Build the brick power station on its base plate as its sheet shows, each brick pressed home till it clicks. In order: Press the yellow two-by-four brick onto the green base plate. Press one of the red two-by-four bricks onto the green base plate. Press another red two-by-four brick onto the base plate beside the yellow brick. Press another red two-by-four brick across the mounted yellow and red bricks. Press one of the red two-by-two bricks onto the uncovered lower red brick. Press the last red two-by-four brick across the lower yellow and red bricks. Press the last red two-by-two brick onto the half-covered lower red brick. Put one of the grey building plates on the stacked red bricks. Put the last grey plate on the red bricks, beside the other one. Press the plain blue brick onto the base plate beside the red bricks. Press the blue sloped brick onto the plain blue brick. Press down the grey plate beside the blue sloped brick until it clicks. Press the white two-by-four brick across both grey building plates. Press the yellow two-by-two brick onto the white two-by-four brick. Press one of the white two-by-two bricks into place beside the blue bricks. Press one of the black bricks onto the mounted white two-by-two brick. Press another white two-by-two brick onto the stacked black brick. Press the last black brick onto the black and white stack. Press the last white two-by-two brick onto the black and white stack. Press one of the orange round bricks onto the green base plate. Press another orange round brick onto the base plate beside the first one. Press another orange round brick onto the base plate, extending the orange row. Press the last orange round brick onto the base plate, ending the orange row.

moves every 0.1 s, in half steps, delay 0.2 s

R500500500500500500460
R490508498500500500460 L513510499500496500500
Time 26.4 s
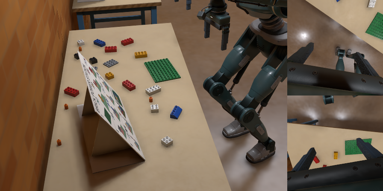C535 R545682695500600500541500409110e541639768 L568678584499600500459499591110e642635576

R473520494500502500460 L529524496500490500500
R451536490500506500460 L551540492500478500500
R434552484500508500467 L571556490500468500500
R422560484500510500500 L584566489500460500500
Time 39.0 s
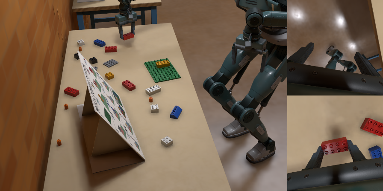C535 R473733720500600500417500445062e536666758 L603705580500600500418500557110e677654571

R564490415500512500500
R567496412500514498500
R565498411500514498500
R565498411500514500500e498490459
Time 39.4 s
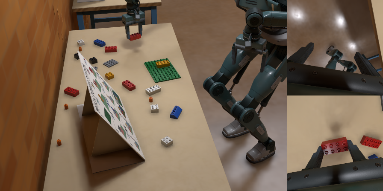C535 R484728704499600500413500451062e536663758 L603705580500600500418500557110e677654571

R565498411500514500500 Le502498500
R567500412498514500500
R567502414498512500500
R559510422500512498500
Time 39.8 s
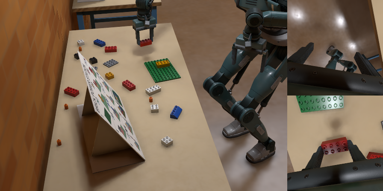C535 R499728685500600501408500461062e536661748 L603706580500600500418500557110e677654571

R554516427500510498500
R540526447500508500500
R525534466
R511540484498502500500
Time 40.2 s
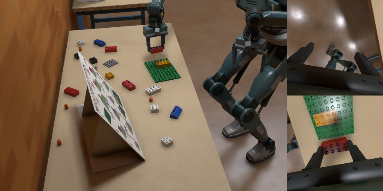C535 R512730668501600501405501469062e537663736 L603706580500600500418500557110e677654571

R503538495
R500522500
hold
R500500500
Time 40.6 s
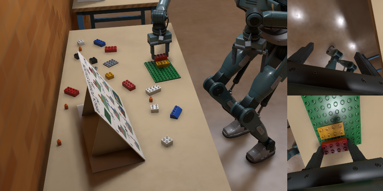C535 R515738663501600500404501472062e539667732 L603706580500600500418500557110e677654571

hold
hold
R503504496
R503508495502502500500
R503508495
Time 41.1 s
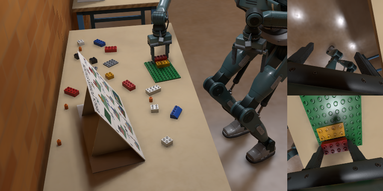C535 R515739663500600500404500471062e539667732 L603706580500600500418500557110e677654571

R503506496
R500508500
R500510500
R500514500
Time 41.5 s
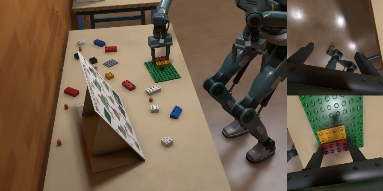C535 R516740662500600501404501472062e539668730 L603706580500600500418500557110e677654571

R500520500
R500526500
R500532500
R500532500
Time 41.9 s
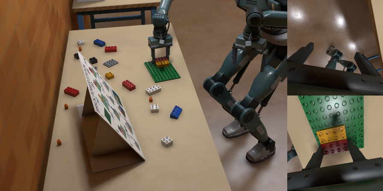C535 R516741662500600501404500472062e539669730 L603705580500600500418500557110e677654571

R500526500
R500516500
R500506500
R500504500
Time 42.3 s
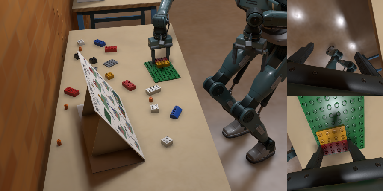C535 R516742662500600501404500472062e540669730 L603705580500600500418500557110e677654571

hold
hold
hold
R500504500500500500510
R500504500500500500509
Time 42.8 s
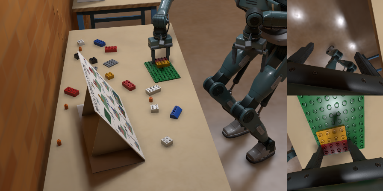C535 R516742662500600501404500472062e539669730 L603705580500600500418500557110e677654571

hold
hold
R500496500
R500482500
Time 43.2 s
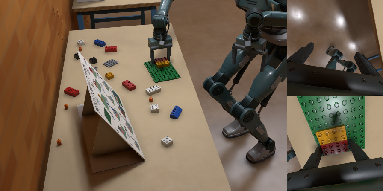C535 R516742662500600501404500472071e539669730 L603705580500600500418500557110e677654571

R500462500
R500440500
R500426500500500500511
R500428500
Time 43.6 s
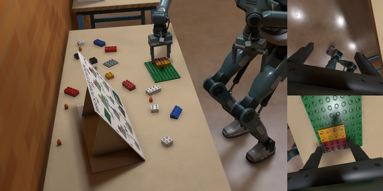C535 R516738662500600501404500472071e539667731 L603705580500600500418500557110e677654571

R500436500
R500450500
R500464500
R500482500
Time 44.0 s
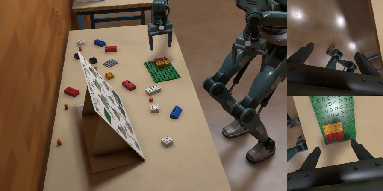C535 R516723662500600501404500472082e538660732 L603705580500600500418500557110e677654571

R500494500
hold
hold
R500502500 L500502500
R500512500e500508500 L500510500e500508500
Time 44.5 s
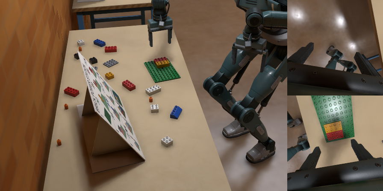C535 R516718662500600501404500472082e538657732 L603705580500600500418500557110e677654571

R500526500e500524500 L500526500e500524500
R500540500e500538500 L500540500e500536500
R500544500e500542500 L500544500e500540500
R500536500e500538500 L500536500e500538500
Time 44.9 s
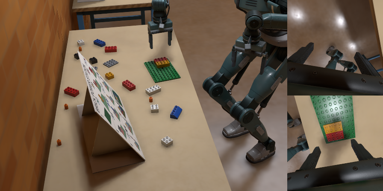C535 R516722662500600501404500472082e538659732 L603709580500600500418500557110e677656571

R500522500e500526502 L500522500e498528502
hold
hold
hold
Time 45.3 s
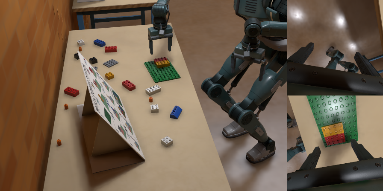C535 R516729662500600501404500472082e538667732 L603716580500600500418500557110e677664572

hold
hold
B503500501
B512501505
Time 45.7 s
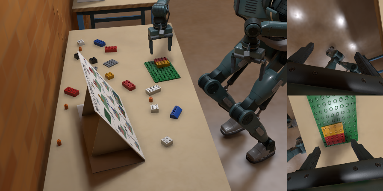C535 R516728662500600501404500472082e538667732 L603716580500600500418500557110e677664572

B525503511
B538505517
B549506521
B556506524
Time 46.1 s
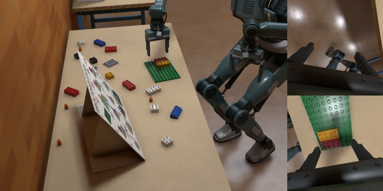C535 R511728656500600501405500470082e534667728 L599716576500600500417500555110e674664569

B560507526
B563508527
B561508526
B556507525
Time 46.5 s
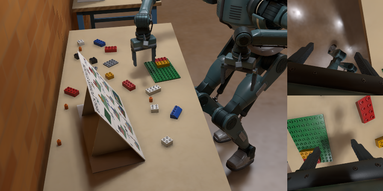C535 R493728632500600501407500463082e512667708 L588716559500600500413500549110e664664559

B549506522
B540505518
B530503513
B516501507
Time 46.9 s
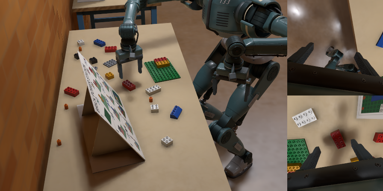C535 R479729608500600501410500457082e491667684 L578716542500600500410500543110e653664548

hold
hold
hold
hold
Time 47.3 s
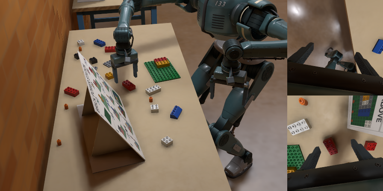C535 R475729602500600501411500455082e484667676 L576716538500600500409500541110e650664543

hold
hold
R501502506500524500500
R501504513500548500500
R503502515500556500500
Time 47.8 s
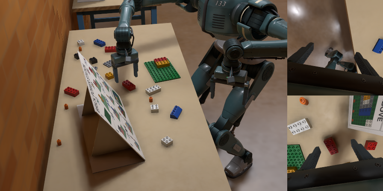C535 R475728603500600501411500455082e484667676 L576716538500600500409500541110e650664544

R503502513500556500500
R502504511500556500500
R502504511500556500500
R501504513500556500500
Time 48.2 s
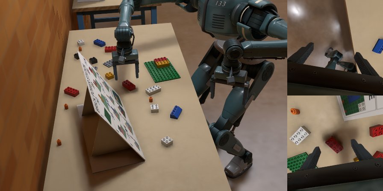C535 R476729605500600501401500487082e483667679 L576716538500600500409500541110e650664544

R501504513498556500500
R502504511498556500500
R502504511500556500500
R502506511500556500500
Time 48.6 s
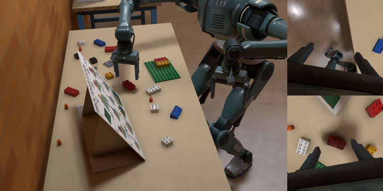C535 R476730608500600500406500534082e482667682 L576716538500600500409500541110e650664544

R502508511500554500500
R502516509500548500500
R501520506500536500500
R499514504500520500500
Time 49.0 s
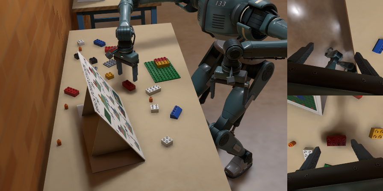C535 R477731610500600500428500570082e481667684 L576716538500600500409500541110e650664544

hold
hold
R502518500
R504538503500498500500
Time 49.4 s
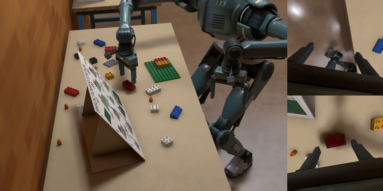C535 R477734611500600500441500581082e481668685 L576716538500600500409500541110e650664544

R502544502
R500536502500498500500
R500520500
hold
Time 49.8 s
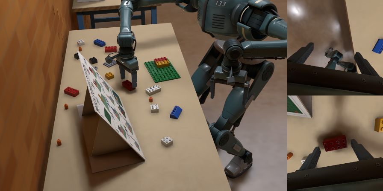C535 R477739611500600500441500580082e481671685 L576716538500600500409500541110e650664544

hold
R500500500500500500472
hold
hold
